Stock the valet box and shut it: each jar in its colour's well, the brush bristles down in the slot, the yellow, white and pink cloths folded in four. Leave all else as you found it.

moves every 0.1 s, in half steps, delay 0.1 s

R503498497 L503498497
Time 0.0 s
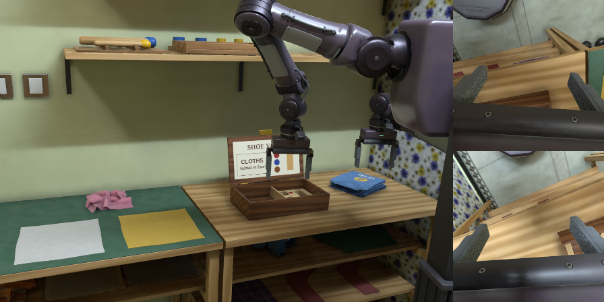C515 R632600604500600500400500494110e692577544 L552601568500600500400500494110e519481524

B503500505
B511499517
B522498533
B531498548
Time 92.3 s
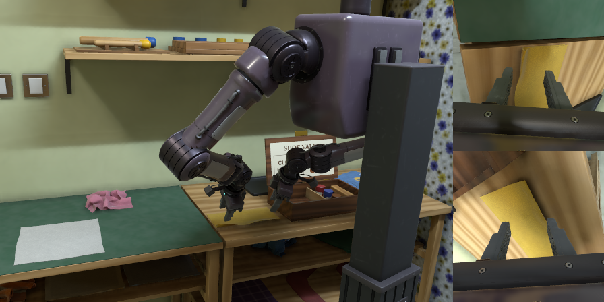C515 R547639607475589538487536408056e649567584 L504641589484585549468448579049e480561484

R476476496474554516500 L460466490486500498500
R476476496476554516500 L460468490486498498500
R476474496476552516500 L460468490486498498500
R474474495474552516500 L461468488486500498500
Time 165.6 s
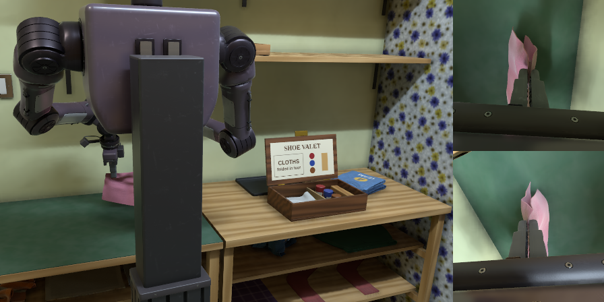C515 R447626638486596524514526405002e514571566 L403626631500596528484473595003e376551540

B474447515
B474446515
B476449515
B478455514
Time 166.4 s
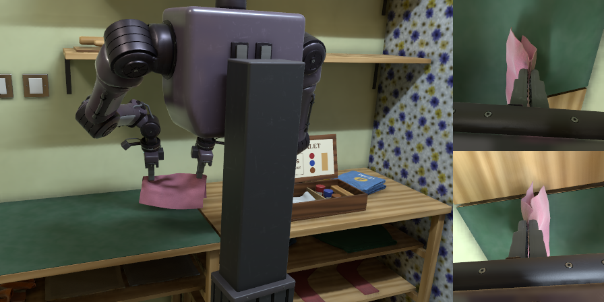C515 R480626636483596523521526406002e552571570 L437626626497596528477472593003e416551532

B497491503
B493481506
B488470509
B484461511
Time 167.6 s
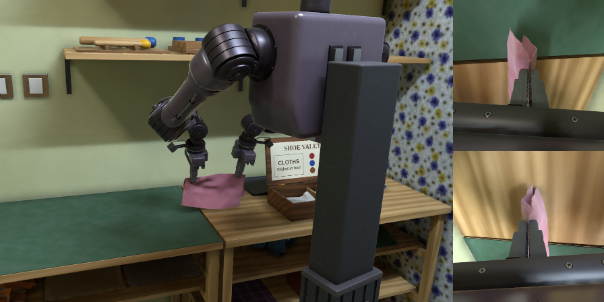C515 R519626641481596521531526409002e597571583 L477626626494596527467472590003e466551531

B484458513
B487465511
B490473508
B493483505
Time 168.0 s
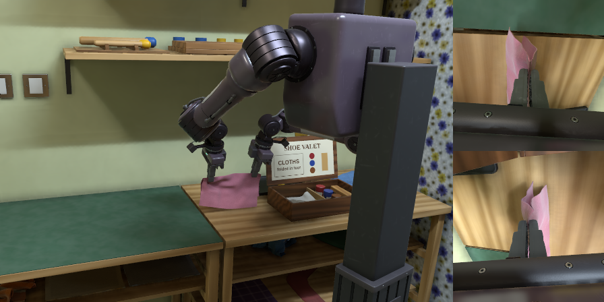C515 R533626644480596520535526410002e613571589 L492626628493596527464472589003e484551532

L498498496 B497493502
hold
hold
hold
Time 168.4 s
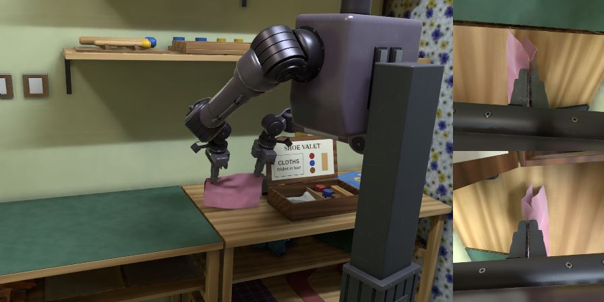C515 R534626644480596520535526410002e617571591 L494626628493596527463472589003e489551533

hold
hold
hold
hold
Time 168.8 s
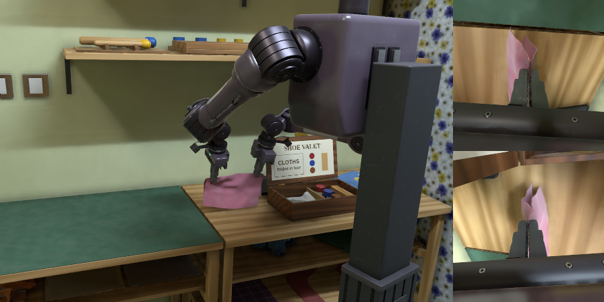C515 R535626644480596520535526410002e617571591 L494626628493596527463473589003e489551533

hold
hold
hold
hold
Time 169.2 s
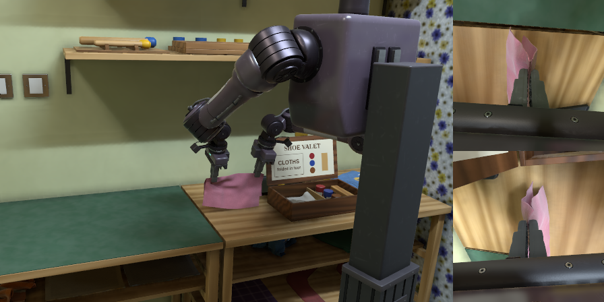C515 R534626645480596520535526410002e618571591 L494626628493596527463473589003e489551533

hold
hold
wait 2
R503502494 L503502494
R511518480 L512518478
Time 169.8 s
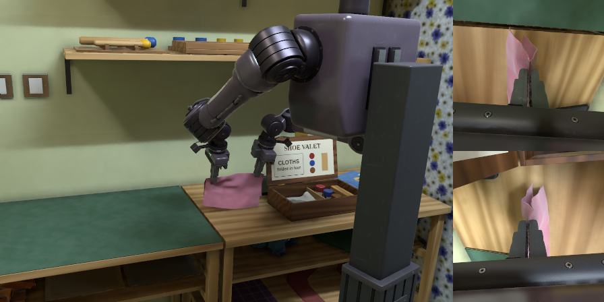C515 R535626644480596520535526410002e618571591 L494626628493596527463473589003e489551533

R520538464 L522536463501500499500
R524548454506500503500 L526546453507500501500
R524550448511500505500 L524550448514500505500
R522550444516498507500 L522552444517500505500
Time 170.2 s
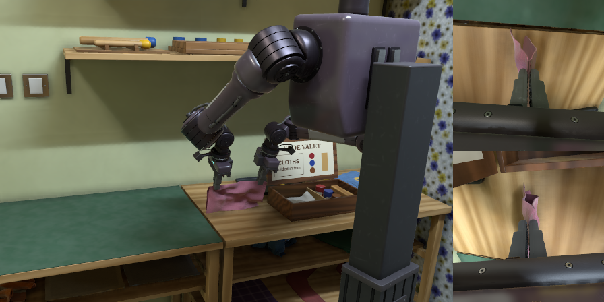C515 R538633638480596522535528411002e626572589 L497633621493596528463471588003e488556526

R524552443517498508500 L524552443519500507500
R522552444517500508500 L524552443519500507500
R521550446517500508500 L524550446519500507500
R523544447517500508500 L523542447519500507500
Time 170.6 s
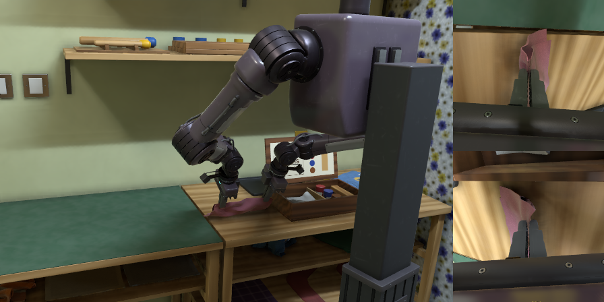C515 R543645626475591533534540415002e641567591 L503645609488591540465458584003e484560510

R523534450516500509514 L520534450516500507513
R518524454514500508500 L518524454514500505500
R516516460511500505500 L517516461513500504500
R511508477 L509508476509498503500
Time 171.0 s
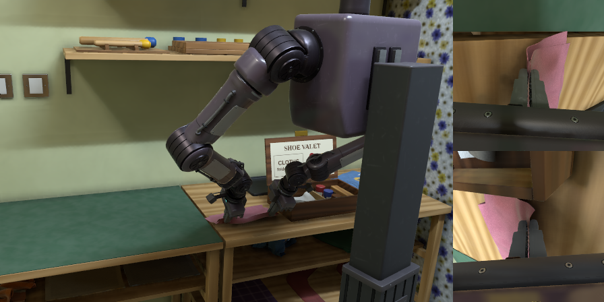C515 R547653615470585543532551420008e644565593 L507653598484585551467447578003e481561500

R504502493501500501500
hold
hold
hold
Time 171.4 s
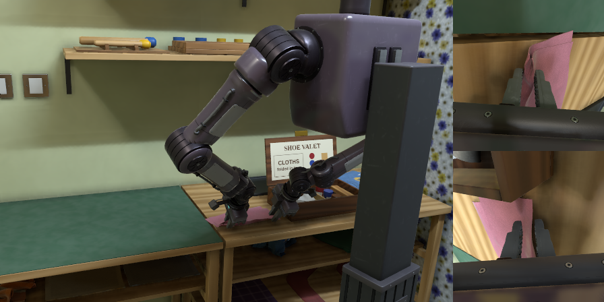C515 R549654612468584545531554422016e645565593 L508654596483583554467444576016e481561498

hold
hold
hold
R510474487 L501490493
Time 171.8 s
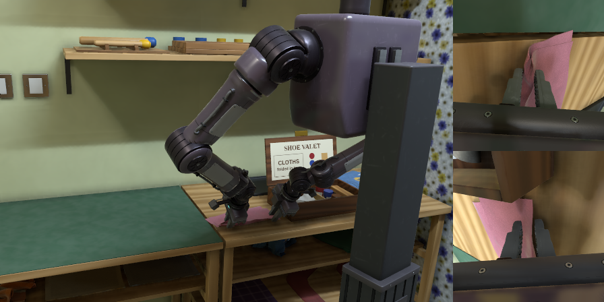C515 R549654612469584545531554422016e645565593 L508654596483583554467444576016e481561498

R516452474500502500540 L504480487
R509446473494512503540 L508468480
R498450479489524509540 L506462473500500500534
R490464488482538513540 L496460475497500500500
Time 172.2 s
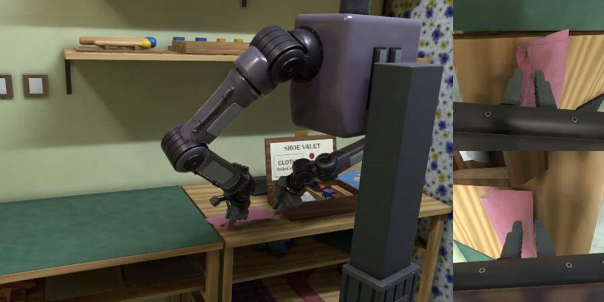C515 R550645608470584544525552418016e648563593 L509649593483583554467444576016e479560495

R484476493475548515540 L484460479494500500500
R482480496474552516535 L471462484490500499500e480480484
R479478496474552516500 L463466487487500496500e483482489
R477476495474552516500 L460466490486500498500
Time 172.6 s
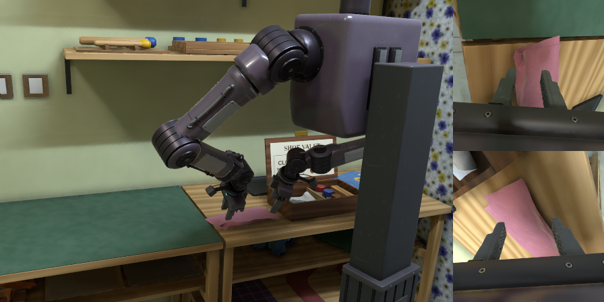C515 R547639607475589538488536408068e649567584 L505641588484586549467448579040e475556490

R479474496474552516500 L460468490486498498500
R479474496474552516500 L460468487486498498500
R476476496475552515500 L460468487486500498500
R476476496475552515500 L460468490486500498500
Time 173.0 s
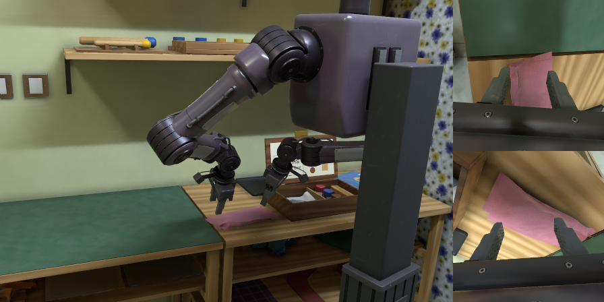C515 R542634607477593529448514415068e643574569 L496634586485591540465458584050e473553489

R476474496475552518500 L462468491486498498500
R476474496475552518500 L466470490486498498500
R476476496475552515500 L471474490489500498500
R482480496479542513500 L477480492493500499500
